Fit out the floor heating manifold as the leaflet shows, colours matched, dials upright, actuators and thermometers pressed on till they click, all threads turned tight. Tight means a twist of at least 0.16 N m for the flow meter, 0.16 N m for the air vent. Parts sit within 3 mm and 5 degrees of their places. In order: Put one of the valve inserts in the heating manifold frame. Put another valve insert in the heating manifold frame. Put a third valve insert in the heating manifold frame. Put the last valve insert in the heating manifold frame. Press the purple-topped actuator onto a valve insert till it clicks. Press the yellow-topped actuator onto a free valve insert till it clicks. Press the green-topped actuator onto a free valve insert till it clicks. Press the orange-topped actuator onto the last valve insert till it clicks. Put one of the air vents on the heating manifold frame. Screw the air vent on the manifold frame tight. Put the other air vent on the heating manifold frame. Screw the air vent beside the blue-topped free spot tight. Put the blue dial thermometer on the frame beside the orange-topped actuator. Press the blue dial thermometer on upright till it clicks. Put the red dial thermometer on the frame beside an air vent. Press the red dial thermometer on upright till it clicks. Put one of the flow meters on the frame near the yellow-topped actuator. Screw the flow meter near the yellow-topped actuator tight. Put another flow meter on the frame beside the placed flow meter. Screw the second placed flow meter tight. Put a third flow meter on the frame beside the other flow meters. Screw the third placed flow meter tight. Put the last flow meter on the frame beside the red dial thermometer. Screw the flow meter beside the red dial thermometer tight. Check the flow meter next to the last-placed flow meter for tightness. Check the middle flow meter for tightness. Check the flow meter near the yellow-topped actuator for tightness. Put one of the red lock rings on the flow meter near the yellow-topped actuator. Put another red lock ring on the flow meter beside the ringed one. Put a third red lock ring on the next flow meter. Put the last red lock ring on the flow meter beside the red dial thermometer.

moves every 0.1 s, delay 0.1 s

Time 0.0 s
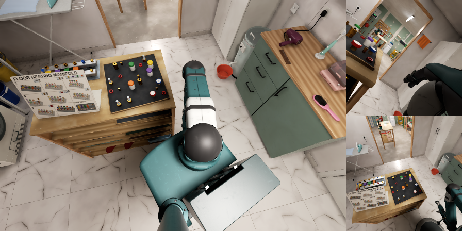C564 R516727356496588547504453588096t515488623i524605624m506606625e520631368 E468564

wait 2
Ri501500500
Ri502500500m501500500
Rm502500500
Rm502500500
hold
Ri501500500
hold
Rt500501500i501499500m500499500
R500498504498500500500t500511501i500485501m500488500
R500494509494500500500t500512501i500485501
R500488516489500499500t500515501i500487500m500488500
R501481522484499499500t500513500i500489500m500488500
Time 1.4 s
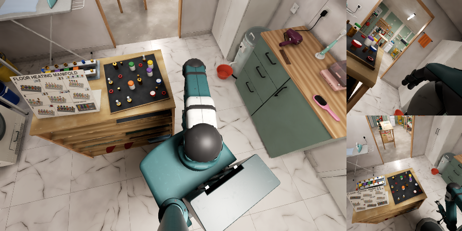C564 R516725359497592540503460592077t515500624i524590625m506595625e520621370 E468564

R500472527482499499500t500513500i500488500m500488500
R500465530481499499500t500513500i500488500m500488500
R499460533482498499500t500512500i500488500m500488500
R499456534484498498500t500510500i500488500m500488500
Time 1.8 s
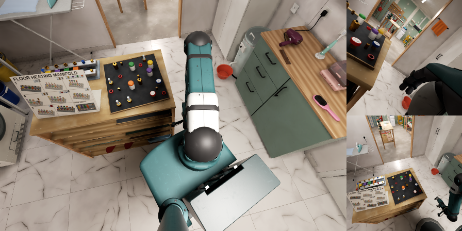C564 R516714368498598519502481598051t515514624i524578625m506582625e520582365 E468564

R498454534487498499500t500509500i500495500m500488500
R497455535490498499500t500507500i500495500m500495500
R496461531493498499500t500503500m500495500
R496470524496498499500t500500499i500499500m500499500
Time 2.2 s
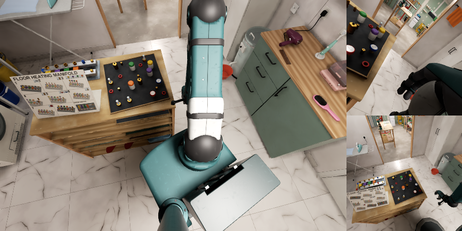C564 R514694383500600501498499600030t515524625i524569625m506570625e519554348 E468564

R497483515t501508498i499495499m500494498
R499493507t500501500i500499500m500499500
Rt500509499i499495499m500495499
R500500500t501515496i499492498m500493498
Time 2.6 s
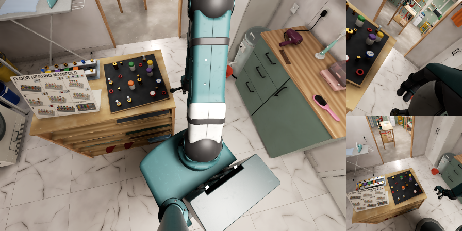C564 R514690387500600500497500600024t516527624i524566625m506566625e519550344 E468564

Rt500498500i500502500m500502500
Rt499493502 E507500
Rt499489503 E525498
E552496
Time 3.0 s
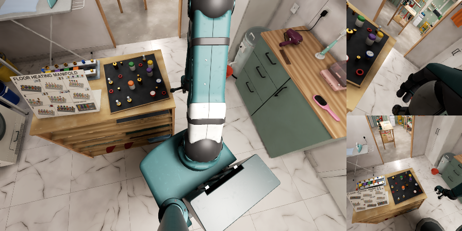C564 R515690387500600500498500600023t515528624i523566625m506567625e520550344 E469564

E583494
E613493
E637491
E656490
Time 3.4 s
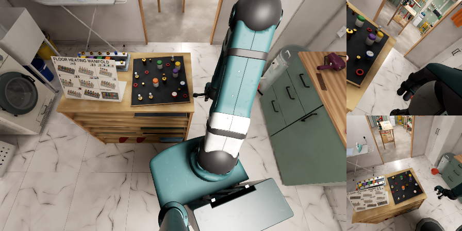C562 R565690373500600500532500595027t515526625i523568625m506568625e555551331 E489563

E668489
E673489
E669489
E658489
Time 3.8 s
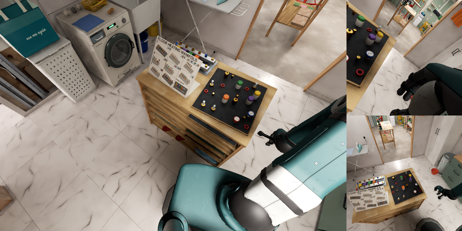C560 R638691299500600500585500553027t515526625i523568625m506568625e603551273 E528560

E639491
E614492
E584494
E552496
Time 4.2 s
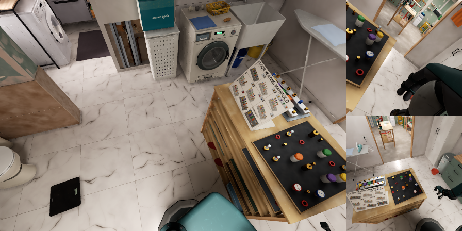C558 R651691213500600500600500498027t515526625i523568625m506568625e607552211 E561558

hold
hold
hold
hold
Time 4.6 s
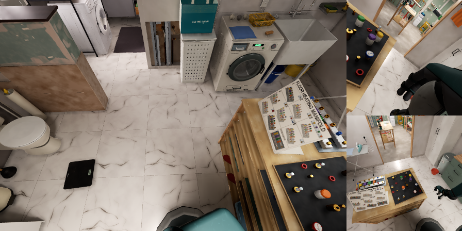C557 R646692194500600500599500485027t515526625i523568625m506568625e603552196 E569557

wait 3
B500500497
B500500491
B500500484
B500500477
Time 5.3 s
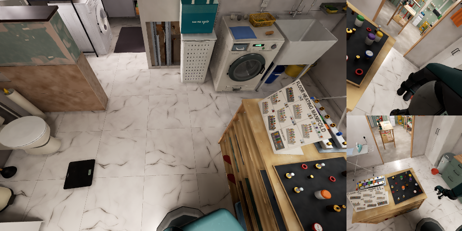C557 R646692194500600500599500485027t515526625i523568625m506568625e603552196 E569557

B500500470
B500500462
R500500499 B500500456
B500500450
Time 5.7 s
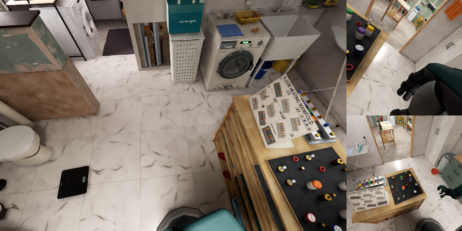C557 R646692194500600500599500485027t515526625i523568625m506568625e603552196 E569557

B500500445
B500500439
B500500434
B500500429
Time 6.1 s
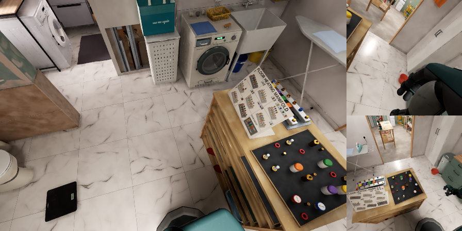C557 R646692193500600500599500485027t515526625i523568625m506568625e603552195 E569557

B500500425
R500500499 B500500421
B500500418
B500500415
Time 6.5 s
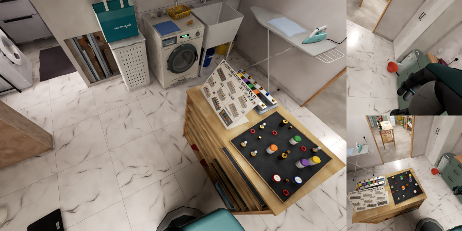C557 R646692193500600500599500485027t515526625i523568625m506568625e603552194 E569557

B500500413
B500500412
B500500411
B500500410
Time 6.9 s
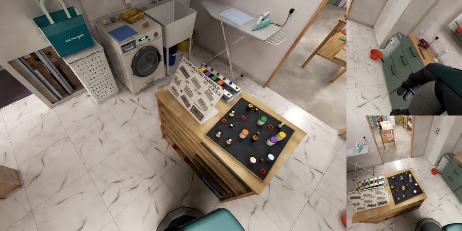C557 R646692193500600500599500485027t515526625i523568625m506568625e603552194 E569557

B500500410
B500500411
B500500412
B500500414
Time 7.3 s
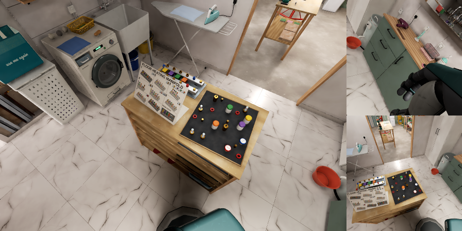C557 R646692193500600500599500485027t515526625i523568625m506568625e603552196 E569557

B500500417
B500500420
B500500423
B500500428
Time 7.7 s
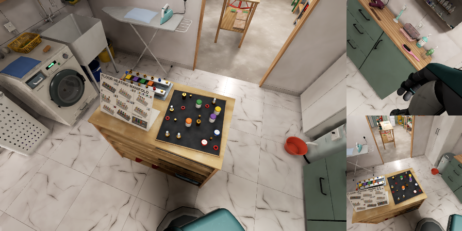C557 R646692193500600500599500485027t515526625i523568625m506568625e603552194 E569557

B500500432
B500500437
B500500442
B500500448
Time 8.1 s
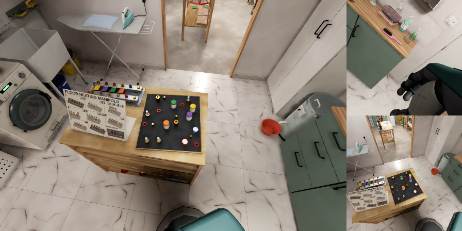C557 R646692193500600500599500485027t515526625i523568625m506568625e603552195 E569557

B500500454
R500500501 B500500460
B500500467
B500500474
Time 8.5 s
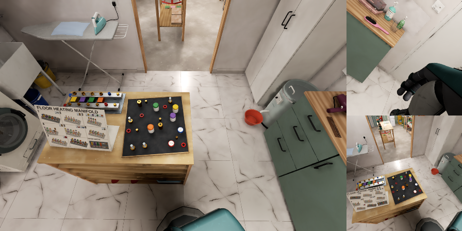C557 R647692194500600500599500485027t515526625i523568625m506568625e603552196 E569557

B500500481
B500500488
R500500501
B503500502
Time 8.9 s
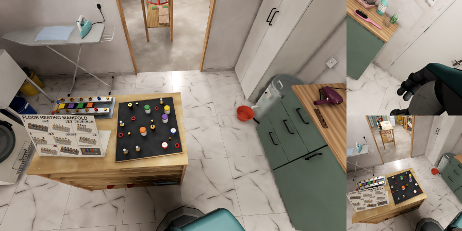C557 R647692194500600500599500485027t515526625i523568625m506568625e603552197 E569557

B509500509
R500500500 B515500516
B522500523
R501500501 B528501529
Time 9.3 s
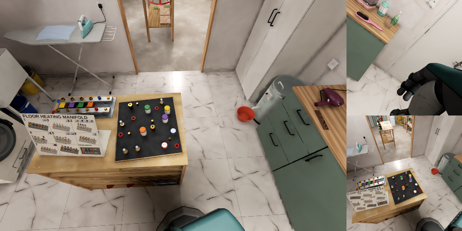C557 R646692194500600500599500485027t515526625i523568625m506568625e605552198 E569557

B535501535
B540501539
B546502544
B551502551
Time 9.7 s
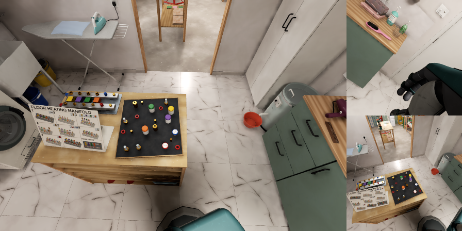C557 R647692194500600500599500485027t515526625i523568625m506568625e603552197 E569557

B556503555
B560503559
B564504563
B567504566
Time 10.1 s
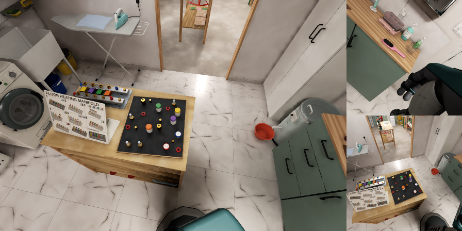C557 R646692194500600500599500485027t515526625i523568625m506568625e607552200 E569557

B571505569
R500500502 B573505571
R500500502500499500500 B576505573
B576505573
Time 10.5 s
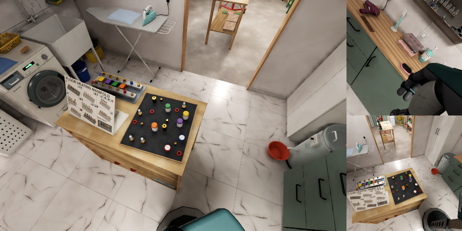C557 R646692194500600500599500485027t515526625i523568625m506568625e607552200 E569557

B578506576
R500500500500500500500 B578506577
B578506575
B576505573
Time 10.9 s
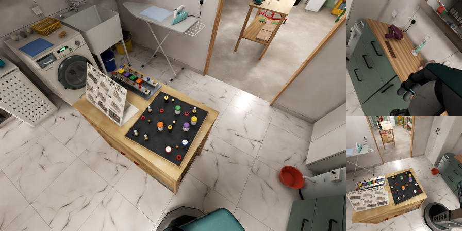C557 R646692194500600500599500485027t515526625i523568625m506568625e607552200 E569557

B575505572
B573505572
B571505569
B568505566
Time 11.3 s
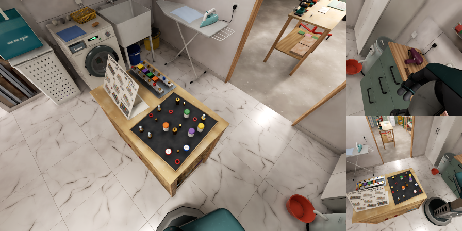C557 R646692194500600500599500485027t515526625i523568625m506568625e603552197 E569557

B564504562
B560504558
B556504553
B551503549
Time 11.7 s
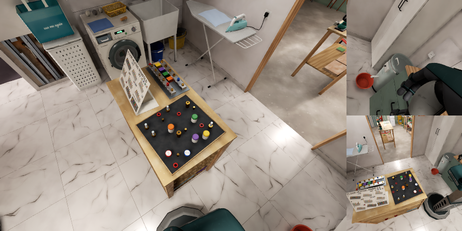C557 R646692194500600500599500485027t515526625i523568625m506568625e606552199 E569557

B546503542
B540502537
B534502532
B528502525
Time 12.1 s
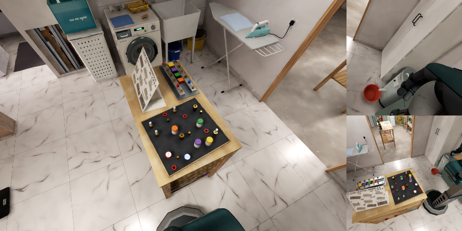C557 R646692194500600500599500485027t515526625i523568625m506568625e604552198 E569557

R499499499 B522501519
B515501511
B509501507
B504501503
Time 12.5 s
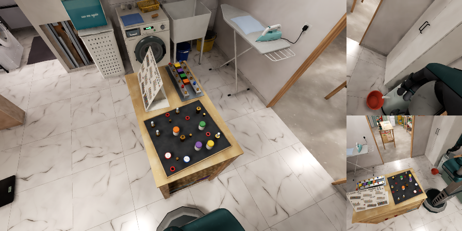C557 R646692194500600500599500485027t515526625i523568625m506568625e603552197 E569557

B506501501
B514501502
B524501501
B532501496
